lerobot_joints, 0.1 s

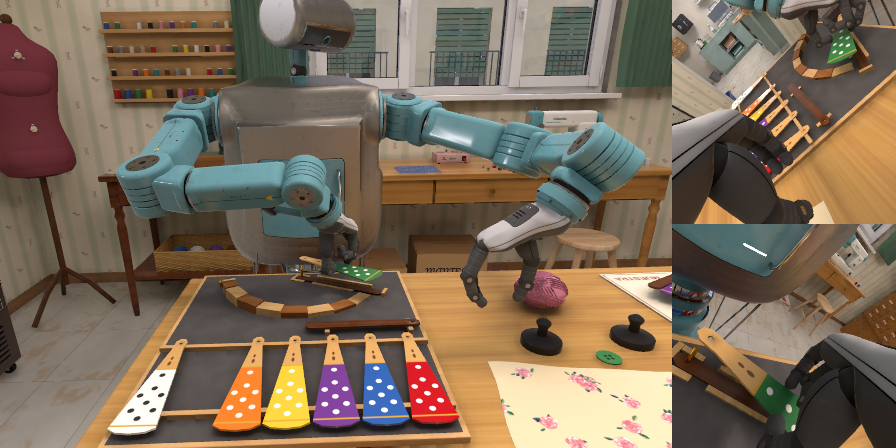R joints 83 7 -83 90 104 -75 -65, 363 81 51, 2 5 -100, -79 62 2, 17, tips 17 23 106, 17 71 108, 6 38 69. L joints 85 45 -63 61 109 -88 -76, 581 297 105, 1 0 -100, 0 100 0, 41, tips 15 -19 124, 21 -75 125, 4 -75 125. Torso joints 226. Base. Camera 1112 49 385, -95 3 -30, 3 100 -1
{"right_j1.pos": 83.1, "right_j2.pos": 7.5, "right_j3.pos": -82.6, "right_j4.pos": 90.1, "right_j5.pos": 104.3, "right_j6.pos": -74.6, "right_j7.pos": -65.1, "right_grip.pos": 17, "right_thumb_x.pos": 16.9, "right_thumb_y.pos": 23.0, "right_thumb_z.pos": 106.3, "right_index_x.pos": 16.8, "right_index_y.pos": 70.7, "right_index_z.pos": 107.9, "right_middle_x.pos": 5.6, "right_middle_y.pos": 38.5, "right_middle_z.pos": 68.9, "left_j1.pos": 85.4, "left_j2.pos": 44.8, "left_j3.pos": -63.1, "left_j4.pos": 61.2, "left_j5.pos": 108.6, "left_j6.pos": -88.3, "left_j7.pos": -75.7, "left_grip.pos": 43, "left_thumb_x.pos": 15.3, "left_thumb_y.pos": -18.8, "left_thumb_z.pos": 123.8, "left_index_x.pos": 21.1, "left_index_y.pos": -74.8, "left_index_z.pos": 125.3, "left_middle_x.pos": 4.2, "left_middle_y.pos": -75.3, "left_middle_z.pos": 125.1, "t1.pos": 225.8, "forward.pos": 0.0, "left.pos": 0.0, "turn_left.pos": 0.0}

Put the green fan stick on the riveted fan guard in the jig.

{"right_j1.pos": 82.9, "right_j2.pos": 7.9, "right_j3.pos": -82.6, "right_j4.pos": 90.0, "right_j5.pos": 104.4, "right_j6.pos": -74.8, "right_j7.pos": -65.7, "right_grip.pos": 15, "right_thumb_x.pos": 16.4, "right_thumb_y.pos": 24.0, "right_thumb_z.pos": 105.2, "right_index_x.pos": 17.2, "right_index_y.pos": 68.0, "right_index_z.pos": 107.1, "right_middle_x.pos": 5.6, "right_middle_y.pos": 38.5, "right_middle_z.pos": 69.1, "left_j1.pos": 85.4, "left_j2.pos": 44.8, "left_j3.pos": -63.1, "left_j4.pos": 61.2, "left_j5.pos": 108.6, "left_j6.pos": -88.3, "left_j7.pos": -75.7, "left_grip.pos": 43, "left_thumb_x.pos": 15.5, "left_thumb_y.pos": -18.5, "left_thumb_z.pos": 123.9, "left_index_x.pos": 21.0, "left_index_y.pos": -74.8, "left_index_z.pos": 125.0, "left_middle_x.pos": 4.2, "left_middle_y.pos": -75.5, "left_middle_z.pos": 125.2, "t1.pos": 225.8, "forward.pos": 0.0, "left.pos": -0.1, "turn_left.pos": 0.0}
